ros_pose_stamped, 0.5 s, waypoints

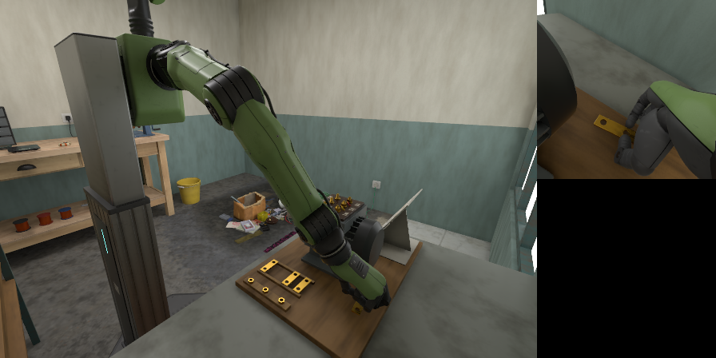R 136 -712 34, 20 6 -98, 13 -99 -3, 5, tips 18 32 107, 18 60 108, 6 44 65, -10 42 57. Base. Camera -321 -852 469, 70 64 -32, 67 -74 -1
pose: {position: {x: 0.1358, y: -0.7119, z: 0.0340}, orientation: {x: -0.993, y: -0.061, z: -0.103, w: 0.022}}
gripper: {position: 0.0053}
thumb: {thumb_x: 0.0181, thumb_y: 0.0315, thumb_z: 0.1068}
index: {index_x: 0.0182, index_y: 0.0600, index_z: 0.1084}
middle: {middle_x: 0.0064, middle_y: 0.0436, middle_z: 0.0646}
ring: {ring_x: -0.0100, ring_y: 0.0416, ring_z: 0.0572}
base: {forward: 0.0000, left: 0.0000, turn_left: 0.000}

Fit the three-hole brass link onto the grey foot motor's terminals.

pose: {position: {x: 0.1358, y: -0.7123, z: 0.0434}, orientation: {x: -0.993, y: -0.061, z: -0.103, w: 0.023}}
gripper: {position: 0.0000}
thumb: {thumb_x: 0.0175, thumb_y: 0.0353, thumb_z: 0.1038}
index: {index_x: 0.0194, index_y: 0.0534, index_z: 0.1051}
middle: {middle_x: 0.0064, middle_y: 0.0446, middle_z: 0.0628}
ring: {ring_x: -0.0100, ring_y: 0.0427, ring_z: 0.0558}
